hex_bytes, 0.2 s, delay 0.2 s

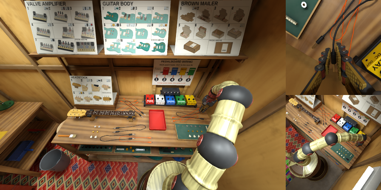R 590 800 578, 3 100 3, -60 0 80, 12. Base. Camera 901, 0 71 70, 100 0 0

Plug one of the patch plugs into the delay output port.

7F68758447D07E241EFFF800800800
